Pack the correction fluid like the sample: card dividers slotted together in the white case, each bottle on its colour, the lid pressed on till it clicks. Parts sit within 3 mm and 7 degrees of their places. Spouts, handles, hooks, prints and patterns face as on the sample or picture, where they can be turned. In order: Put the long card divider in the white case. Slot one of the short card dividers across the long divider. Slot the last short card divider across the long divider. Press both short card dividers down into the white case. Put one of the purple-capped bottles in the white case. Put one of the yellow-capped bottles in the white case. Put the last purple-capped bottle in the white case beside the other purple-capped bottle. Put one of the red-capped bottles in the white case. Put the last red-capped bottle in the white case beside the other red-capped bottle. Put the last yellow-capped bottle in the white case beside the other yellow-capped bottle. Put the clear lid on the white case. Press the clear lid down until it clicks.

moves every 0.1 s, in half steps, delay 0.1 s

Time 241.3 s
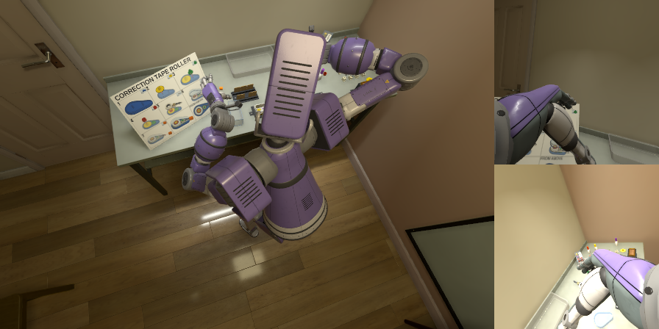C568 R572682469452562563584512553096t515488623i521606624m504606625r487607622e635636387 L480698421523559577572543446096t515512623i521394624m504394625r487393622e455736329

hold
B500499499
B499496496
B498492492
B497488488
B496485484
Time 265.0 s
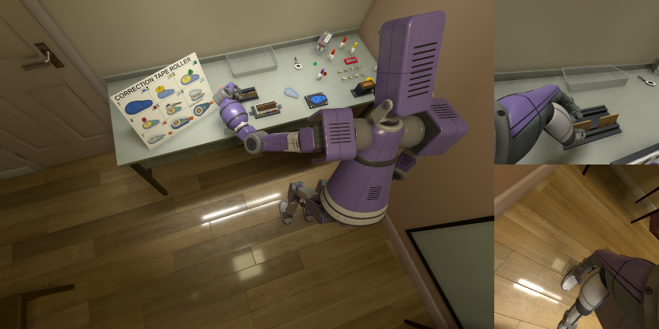C568 R685875363476585546509549413096t515488623i521606624m504606625r487607622e695749349 L504764464555582517530500405018t515470624i524437625m506437626r490460566e522727370

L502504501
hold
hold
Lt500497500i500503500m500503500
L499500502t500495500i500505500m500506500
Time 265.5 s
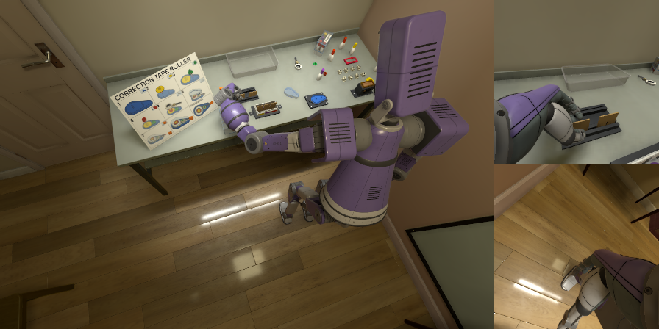C568 R685875363476585546509549413096t515488623i521606624m504606625r487607622e695749349 L504765464555582517530500405018t515470624i524437625m506437626r490460566e523727370

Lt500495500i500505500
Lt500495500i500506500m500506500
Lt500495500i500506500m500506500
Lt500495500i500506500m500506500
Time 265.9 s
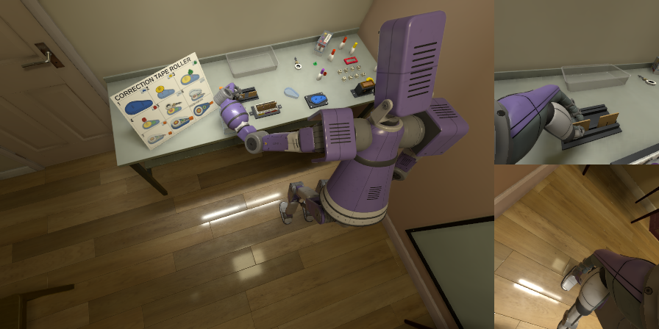C568 R685875363476585546509549413096t515488623i521606624m504606625r487607622e695749349 L504765464555582517530500405005t515464625i524443626m506445626r490460566e523727370

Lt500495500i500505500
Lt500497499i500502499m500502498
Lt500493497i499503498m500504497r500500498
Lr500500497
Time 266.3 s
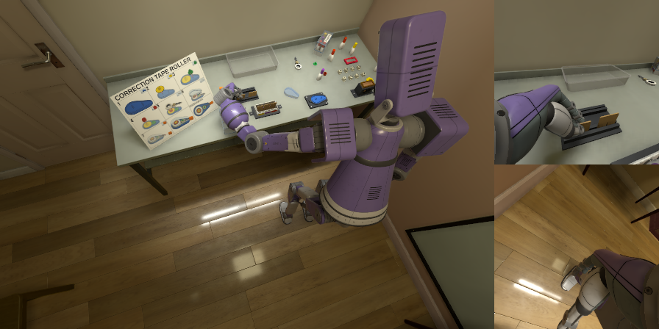C568 R685875363476585546509549413096t515488623i521606624m504606625r487607622e695749349 L504764464555582517530500405000t515462625i524448626m506447626r490460566e523727370

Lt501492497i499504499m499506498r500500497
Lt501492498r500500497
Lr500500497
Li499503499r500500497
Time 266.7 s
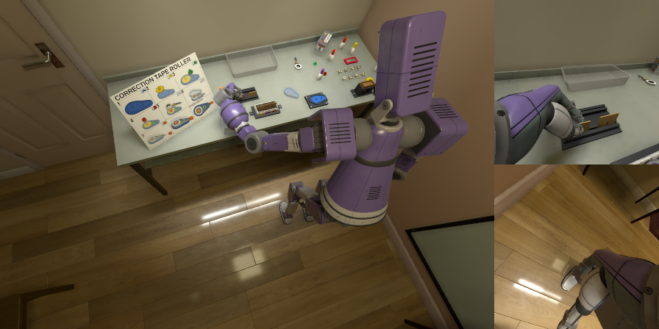C568 R685875363476585546509549413096t515488623i521606624m504606625r487607622e695749349 L504765464555582517530500405000t515461624i524448626m506448626r490460562e523727370

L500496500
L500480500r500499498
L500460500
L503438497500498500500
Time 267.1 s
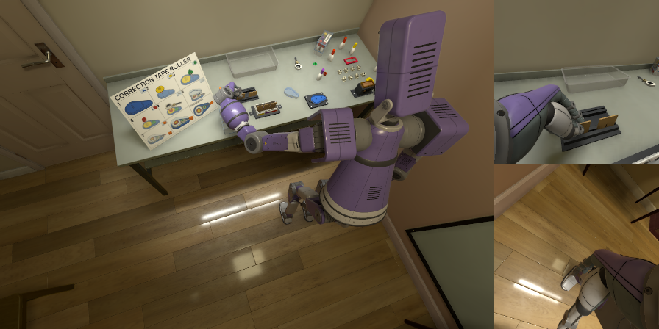C568 R685875363476585546509549413096t515488623i521606624m504606625r487607622e695749349 L504762464555582517530500405000t515461625i523448626m506448626r490459559e522727370

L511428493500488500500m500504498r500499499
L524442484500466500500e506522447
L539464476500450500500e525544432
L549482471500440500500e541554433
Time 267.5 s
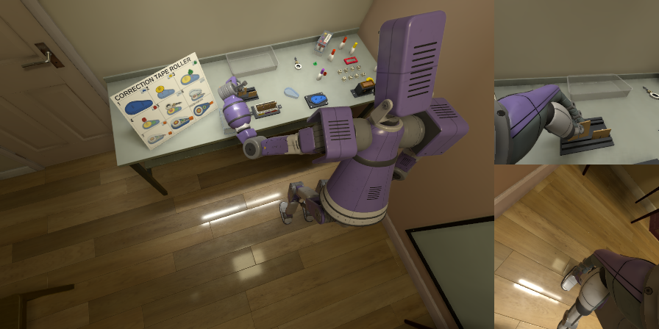C568 R685875363476585546509549413096t515488623i521606624m504606625r487607622e695749349 L506750463552582523540500409000t515461625i523448626m506448626r490458558e521727364

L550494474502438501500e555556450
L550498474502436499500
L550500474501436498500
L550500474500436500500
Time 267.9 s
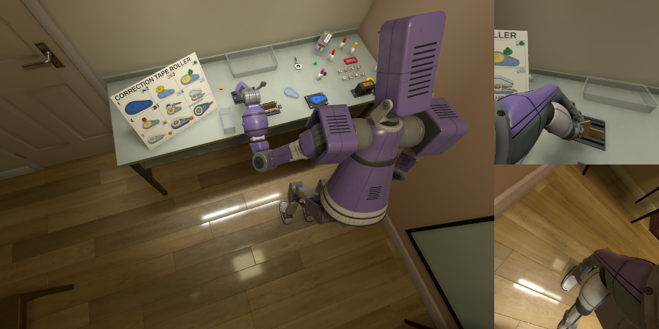C568 R685875363476585546509549413096t515488623i521606624m504606625r487607622e695749349 L517748457534582546580501439000t515461625i523448626m506448626r490458558e532739353

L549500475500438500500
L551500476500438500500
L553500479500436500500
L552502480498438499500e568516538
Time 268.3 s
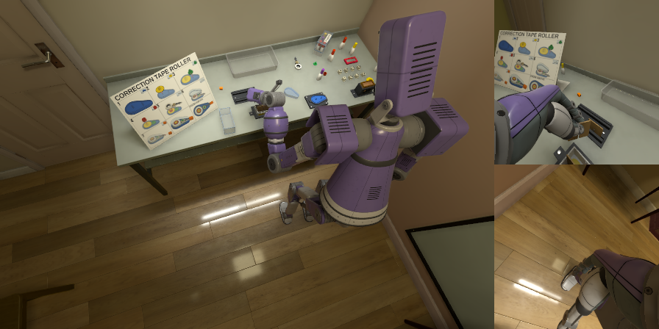C568 R685875363476585546509549413096t515488623i521606624m504606625r487607622e695749349 L526748452510582557598501481000t515461625i523448626m506448626r490458558e550748355

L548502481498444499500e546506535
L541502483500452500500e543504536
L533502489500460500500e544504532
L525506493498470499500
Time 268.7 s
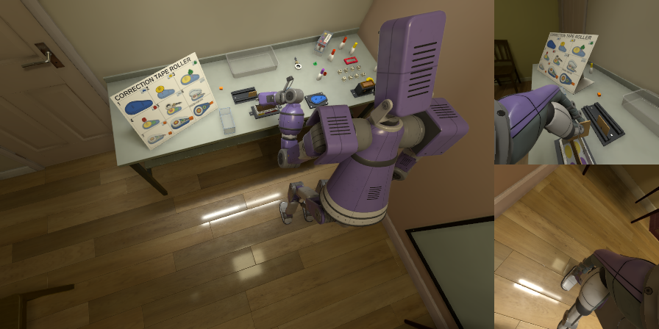C568 R684875363476585546509549413096t515488623i521606624m504606625r487607622e695749349 L534748447488581557598500520000t515461625i523448626m506448626r490458558e563751361

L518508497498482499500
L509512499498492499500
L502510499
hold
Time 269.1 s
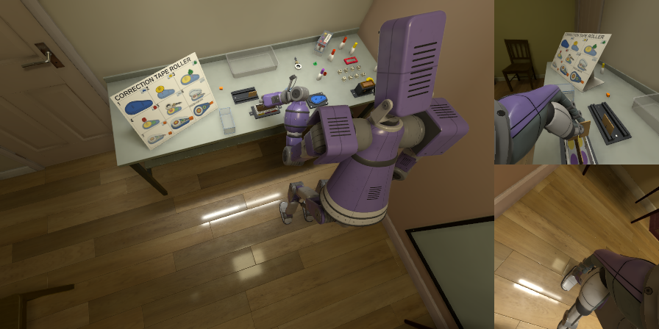C568 R685875363476585546509549413096t515488623i521606624m504606625r487607622e695749349 L536749446481582555595500532000t515461625i523448626m506448626r490458558e568751365

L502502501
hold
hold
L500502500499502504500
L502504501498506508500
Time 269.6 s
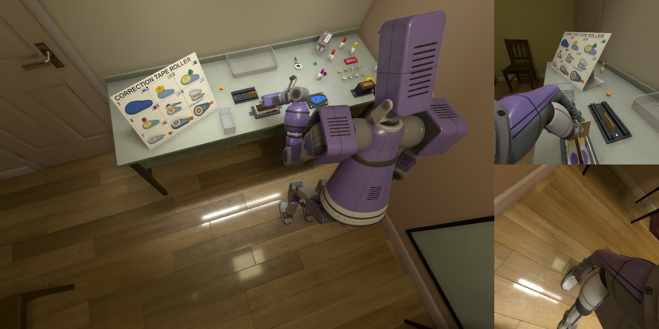C568 R685875363476585546509549413096t515488623i521606624m504606625r487607622e695749349 L537750446482582555595500532000t515461625i523448626m506448626r490458558e569751364

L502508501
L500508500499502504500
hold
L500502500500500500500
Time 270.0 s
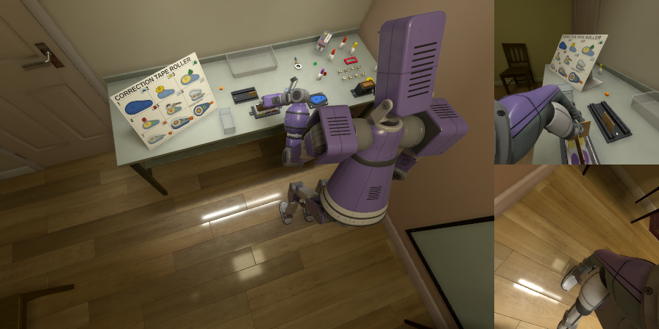C568 R685875363476585546509549413096t515488623i521606624m504606625r487607622e695749349 L537751446480582554596504529000t515461625i523448626m506448626r490458558e568751363

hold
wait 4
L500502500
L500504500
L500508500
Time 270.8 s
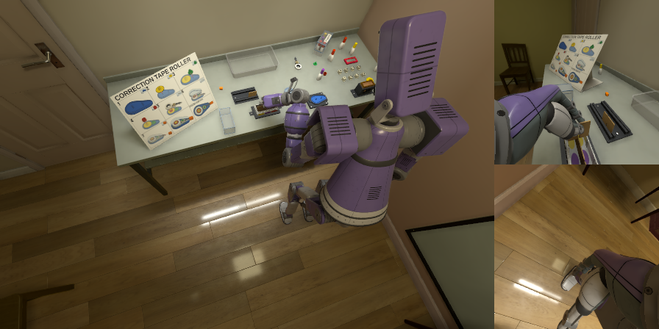C568 R685875363476585546509549413096t515488623i521606624m504606625r487607622e695749349 L537752447480582554596504529000t515461625i523448626m506448626r490458558e568751362

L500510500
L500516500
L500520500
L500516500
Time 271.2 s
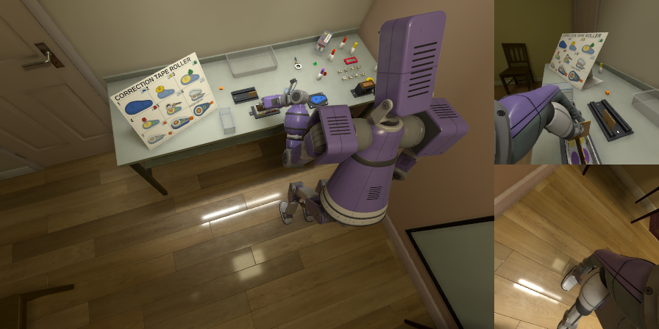C568 R685875363476585546509549413096t515488623i521606624m504606625r487607622e695749349 L537754447480582554596505529000t515461625i523448626m506448626r490458558e568752361

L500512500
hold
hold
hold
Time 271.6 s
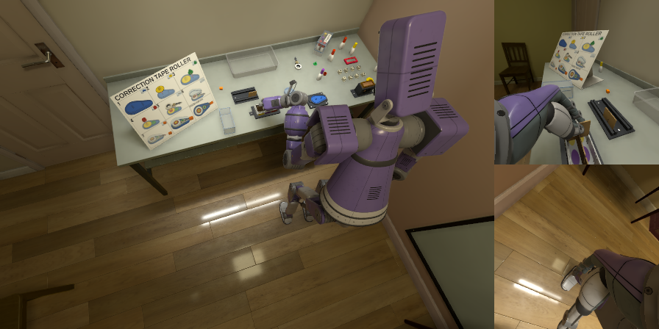C568 R685875363476585546509549413096t515488623i521606624m504606625r487607622e695749349 L537756446480582554596505529000t515461625i523448626m506448626r490458558e569752360

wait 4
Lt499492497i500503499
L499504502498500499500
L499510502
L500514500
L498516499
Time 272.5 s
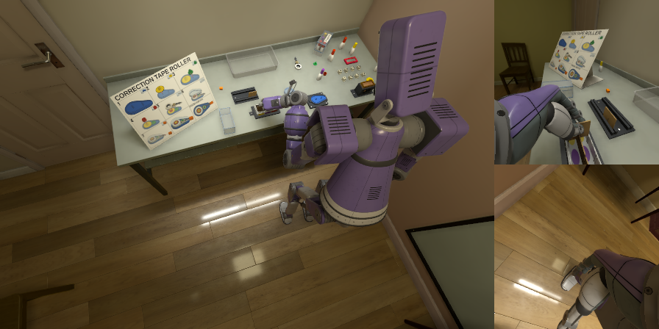C568 R685875363476585546509549413096t515488623i521606624m504606625r487607622e695749349 L537757447480582553596504529000t515461624i524448626m506448626r490458558e569752360

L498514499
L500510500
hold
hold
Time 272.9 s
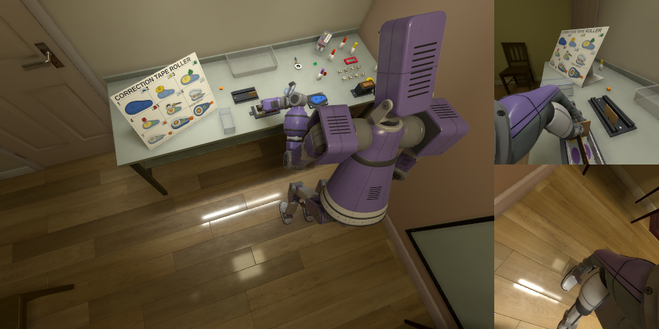C568 R685875363476585546509549413096t515488623i521606624m504606625r487607622e695749349 L537759447480582553596504529000t515461624i524448626m506448626r490458558e569752359

hold
L500500500t500496499i499501499m500502499
Lt500501500i500501500m500501500
Li500499500m500499500
Lt500501500i500498500m500498500
Lt500502500i500497500m500497500
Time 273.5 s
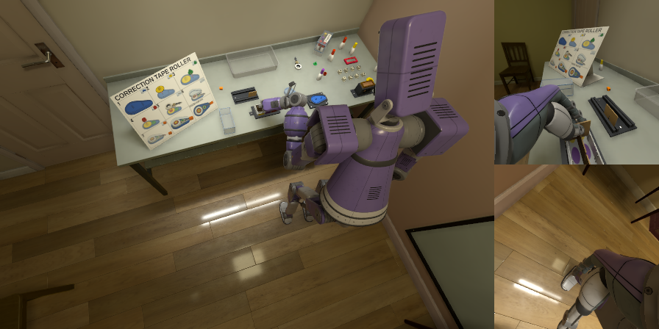C568 R685875363476585546509549413096t515488623i521606624m504606625r487607622e695749349 L537759446480582553596504529000t515462625i524447626m506448626r490458558e569752359

L500498500t500503500i500497500m500497500
Lt500506500i500493500m500492500r500501503
L500496500t500501500i500497500m500497500r500501505
L500482500t500504500i500494500m500494500r500501506e491498508
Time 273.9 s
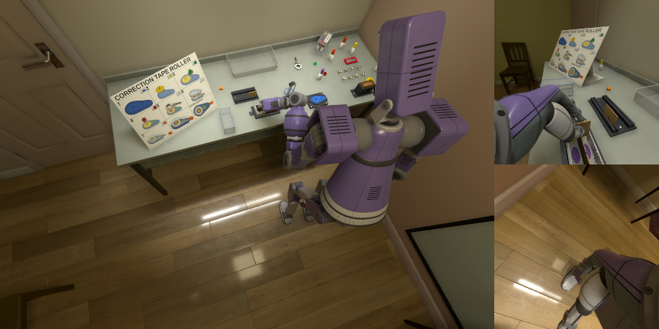C568 R685875363476585546509549413096t515488623i521606624m504606625r487607622e695749349 L537759446480582553596504529006t515465625i524444626m506444626r490458558e569752359

L498466501500502500500r500501505e485496514
L489460507500516500500
L481464515501534498500r500500502e445492494
L472480523499552498500e422488474
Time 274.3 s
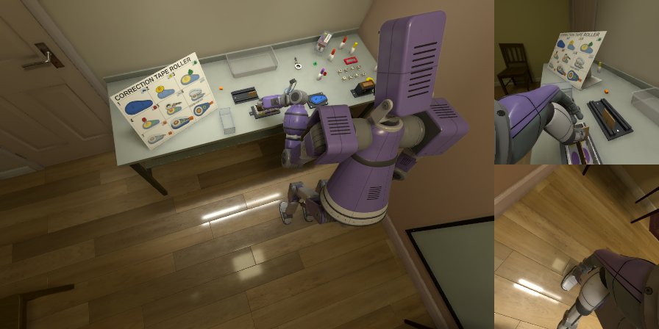C568 R685875363476585546509549413096t515488623i521606624m504606625r487607622e695749349 L536753447482582554597504525017t515469625i524437626m506437626r490460565e566751361

L464496529499562498500m500500499e412480460
L463502531501568498500e411474456
L463502531501568498500e407466461
L463502533501570498500
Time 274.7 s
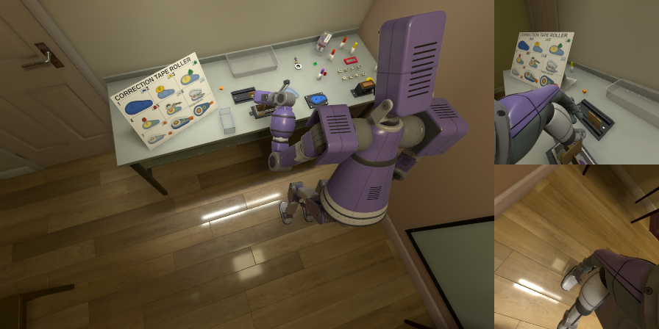C568 R684875363476585546509549413096t515488623i521606624m504606625r487607622e695749349 L530751453507583556599503483018t515470624i524437626m506437625r490460566e549747355

L463502533501568498500
L462502534499570498500
L464502535499568496500
L462500534499566496500
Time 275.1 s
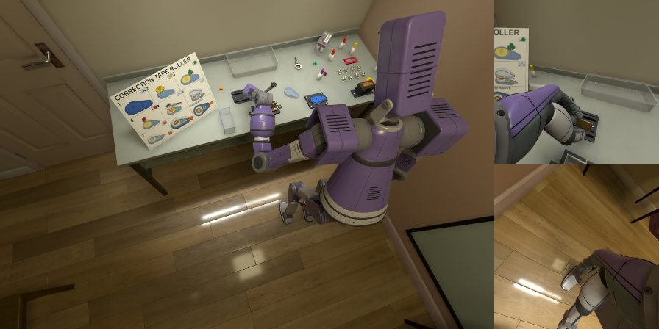C568 R685875363476585546509549413096t515488623i521606624m504606625r487607622e695749349 L524751460534583544578502437018t515470624i524437626m506437625r490460566e529737351

L465502533501562498500
L468502530501554498500
L476508524501544498500
L490520518501530498500
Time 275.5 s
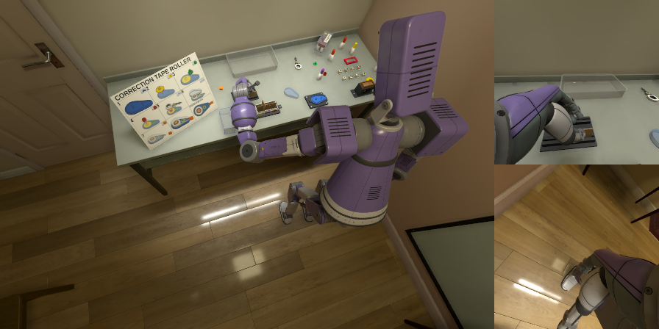C568 R685875363476585546509549413096t515488623i521606624m504606625r487607622e695749349 L519752465550582527547500412018t515470624i524437626m506437625r490460566e517724359

L501532511500516500500
L505528506
L504516501
L502506501
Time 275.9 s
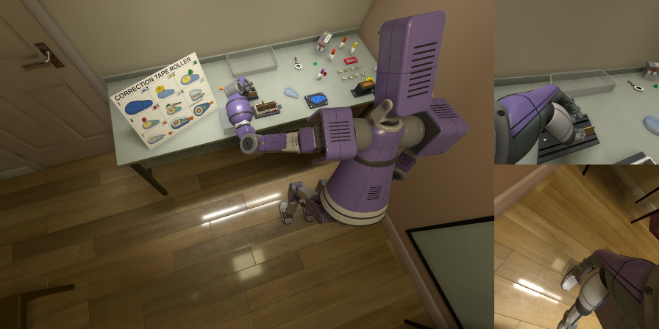C568 R685875363476585546509549413096t515488623i521606624m504606625r487607622e695749349 L517757468555582517529500404018t515470624i524437626m506437625r490460566e518723366

L500504500500500500500
hold
L500500500
L502502501
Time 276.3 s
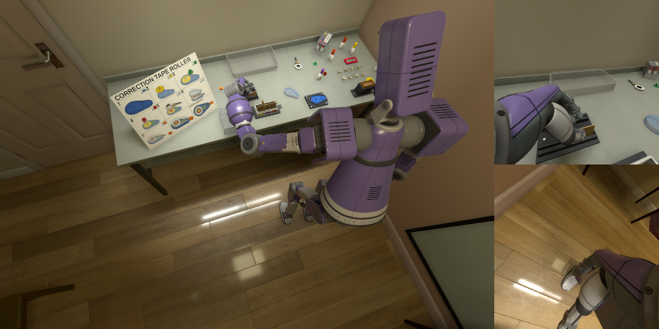C568 R685875363476585546509549413096t515488623i521606624m504606625r487607622e695749349 L517758468555582517529500404018t515470624i524437626m506437625r490460566e518724366

L508512502
L511524505
L515530507
L513528506
